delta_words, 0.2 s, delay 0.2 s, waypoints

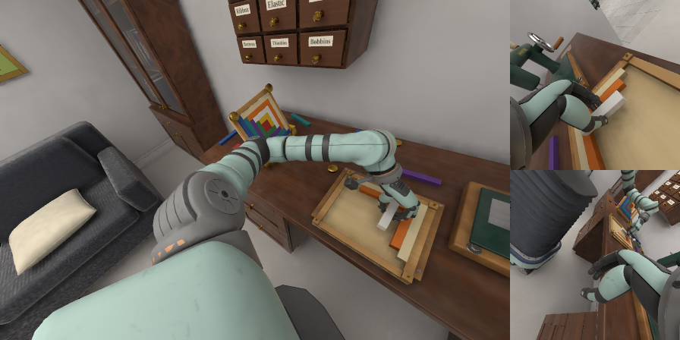R 413 444 -282, -1 100 0, -46 0 89, 26, tips 13 20 104, 20 59 105, 6 59 105. L 260 472 216, 0 100 -1, -73 0 68, 15, tips 13 -25 104, 20 -52 105, 5 -52 105. Base. Head 63 41. Camera 521, -16 72 67, 98 21 0

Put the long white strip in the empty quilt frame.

R right 1 tipnear 1 close 1t499500500i500499500m500499500 L left 2 down 16 near 1 close 15t502486495i499507498m499508497 B500500500 E497500
